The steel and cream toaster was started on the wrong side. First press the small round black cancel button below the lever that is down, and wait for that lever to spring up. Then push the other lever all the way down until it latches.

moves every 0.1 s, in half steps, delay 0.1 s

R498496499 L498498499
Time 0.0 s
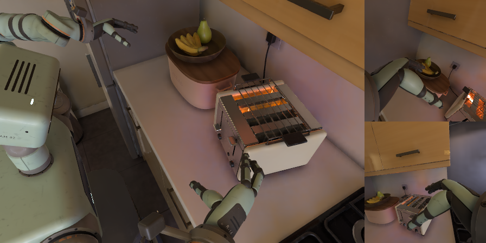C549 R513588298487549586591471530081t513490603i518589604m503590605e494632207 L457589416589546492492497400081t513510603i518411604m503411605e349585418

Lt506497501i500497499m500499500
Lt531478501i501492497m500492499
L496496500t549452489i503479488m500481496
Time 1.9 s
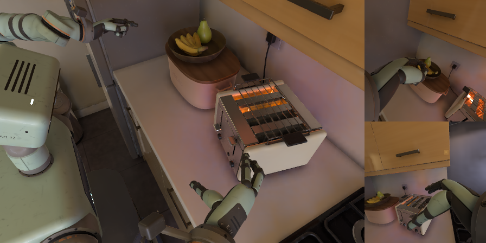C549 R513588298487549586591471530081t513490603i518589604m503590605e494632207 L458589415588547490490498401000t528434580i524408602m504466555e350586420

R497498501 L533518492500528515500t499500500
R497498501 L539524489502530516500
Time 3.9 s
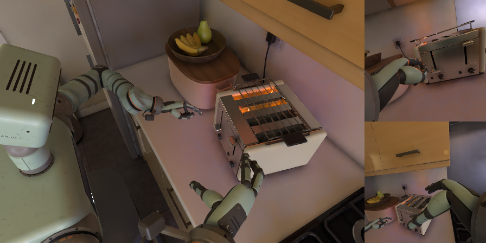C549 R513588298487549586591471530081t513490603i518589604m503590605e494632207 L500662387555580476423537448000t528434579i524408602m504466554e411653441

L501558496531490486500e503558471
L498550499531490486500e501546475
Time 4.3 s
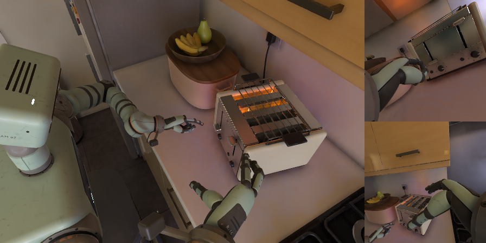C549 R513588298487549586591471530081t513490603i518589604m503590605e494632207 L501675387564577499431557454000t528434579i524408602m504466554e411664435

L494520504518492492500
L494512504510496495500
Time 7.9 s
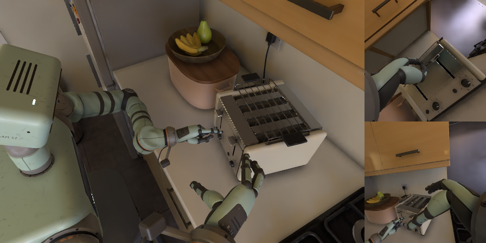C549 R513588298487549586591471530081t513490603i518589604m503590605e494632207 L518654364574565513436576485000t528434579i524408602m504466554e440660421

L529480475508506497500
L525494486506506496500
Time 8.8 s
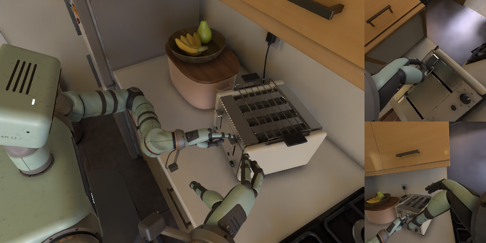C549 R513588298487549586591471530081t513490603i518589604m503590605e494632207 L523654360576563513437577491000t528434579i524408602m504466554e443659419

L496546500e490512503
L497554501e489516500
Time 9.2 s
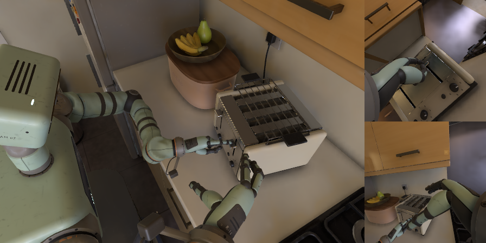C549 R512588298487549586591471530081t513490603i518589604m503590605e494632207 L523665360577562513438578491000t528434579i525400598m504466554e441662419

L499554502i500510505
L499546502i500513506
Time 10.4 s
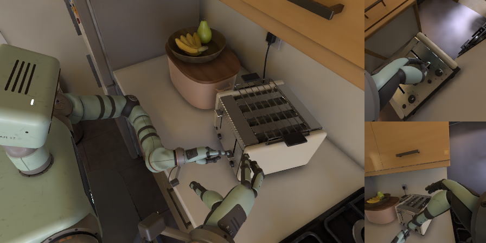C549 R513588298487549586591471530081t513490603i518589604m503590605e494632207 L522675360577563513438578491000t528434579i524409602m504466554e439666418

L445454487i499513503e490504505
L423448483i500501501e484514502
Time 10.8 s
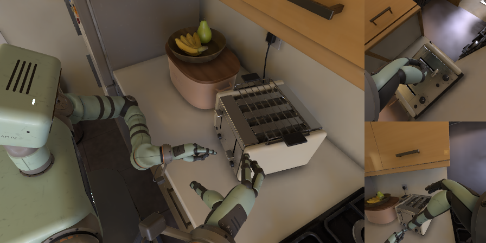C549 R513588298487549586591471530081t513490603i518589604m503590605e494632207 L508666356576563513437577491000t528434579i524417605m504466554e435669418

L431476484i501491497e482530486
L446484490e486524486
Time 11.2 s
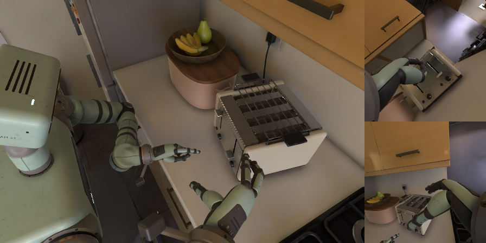C549 R513588298487549586591471530081t513490603i518589604m503590605e494632207 L497662354576563513437577491000t528434579i524408602m504466554e432674416

hold
L497498501
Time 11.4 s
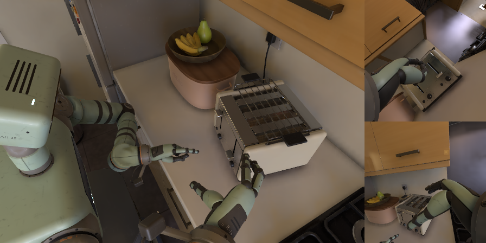C549 R513588298487549586591471530081t513490603i518589604m503590605e494632207 L496662354576563513437577491000t528434579i524408602m504466554e432674416

hold
hold
L497498501
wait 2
Lt500502502
L496498500t499514514i498501501m500502510
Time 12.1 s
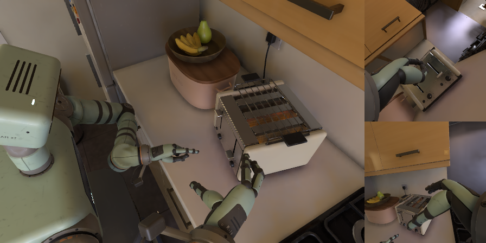C549 R513588298487549586591471530081t513490603i518589604m503590605e494632207 L496662354576563513437577491000t528434580i524408602m504466554e432674416

Lt495536525i496502502m500491534
L497498501t491558524i494503502m499465548
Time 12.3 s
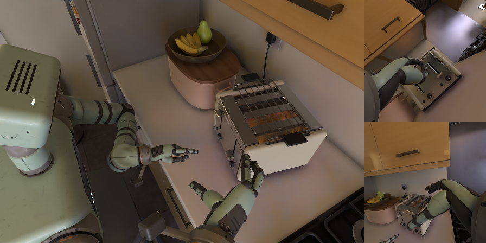C549 R513588298487549586591471530081t513490603i518589604m503590605e494632207 L496662353576563513437577491000t527446592i522408603m504468565e432674416

Lt489558513m499445540
Lt489545502m499451520
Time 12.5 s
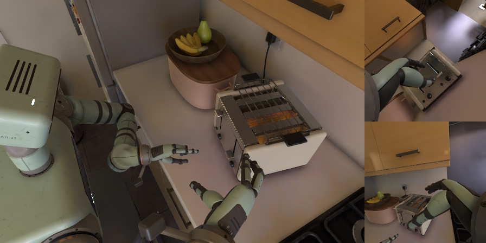C549 R513588298487549586591471530081t513490603i518589604m503590605e494632207 L496662354576563513437577491046t521483607i519410604m504440602e432674416

Lt492526497
Lt496514497m500488499
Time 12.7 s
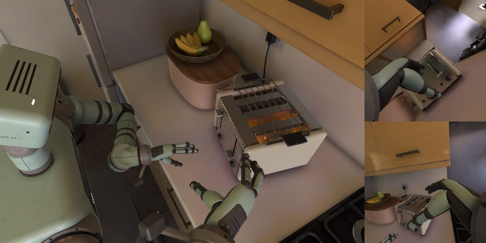C549 R513588298487549586591471530081t513490603i518589604m503590605e494632207 L496662354576563513437577491079t515504605i518410604m503415606e432674416

Lt498506498
hold
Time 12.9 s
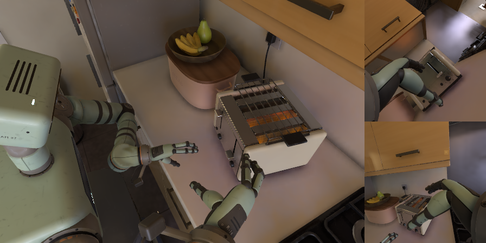C549 R513588298487549586591471530081t513490603i518589604m503590605e494632207 L496662354576563513437577491081t513510604i518410604m503411605e432674416

hold
hold
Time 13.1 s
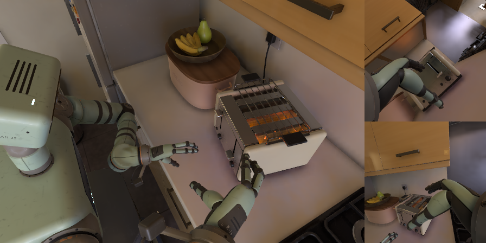C549 R513588298487549586591471530081t513490603i518589604m503590605e494632207 L496662354576563513437577491081t513510603i518410604m503410605e432674416

hold
hold
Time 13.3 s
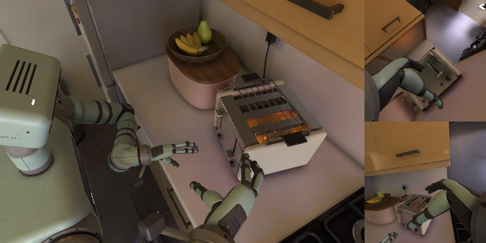C549 R513588298487549586591471530081t513490603i518589604m503590605e494632207 L496662354576563513437577491081t513510603i518410604m503410605e432674416

hold
hold
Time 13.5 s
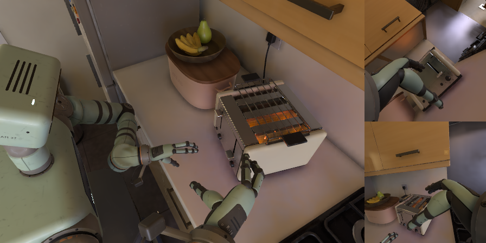C549 R513588298487549586591471530081t513490603i518589604m503590605e494632207 L496662354576563513437577491081t512510603i518410604m503410605e432674416

hold
hold
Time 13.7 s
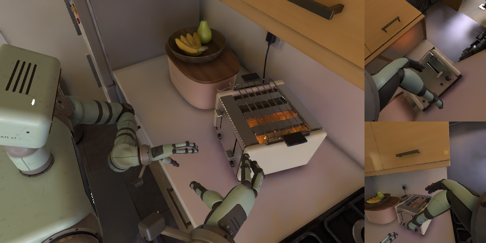C549 R513588298487549586591471530081t513490603i518589604m503590605e494632207 L496662354576563513437577491081t512510603i518410604m503410605e432674416

done
